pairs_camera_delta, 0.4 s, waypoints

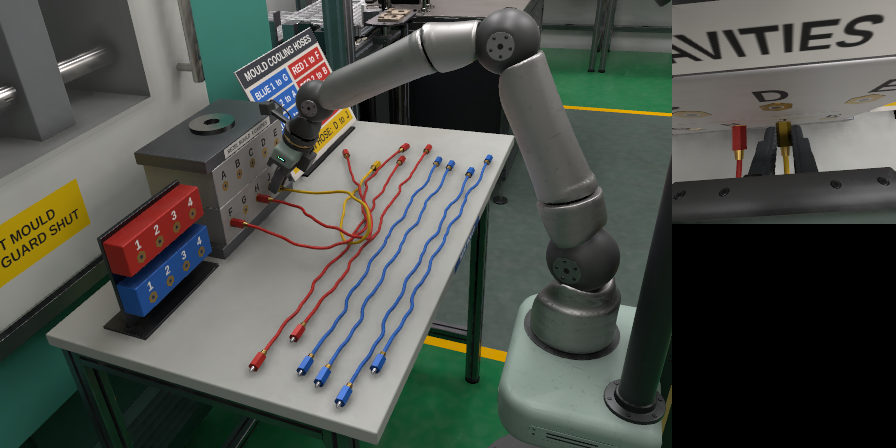R -124 -84 1299, -39 66 65, 41 -51 76, 16. Base. Camera 664, -8 -85 -52

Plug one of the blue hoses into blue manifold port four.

position x=+2 y=-3 z=-3 rotation rx=-0.1 ry=+0.1 rz=-0.1 grip=+14 | base forward=+0 left=+0 turn_left=+0.0
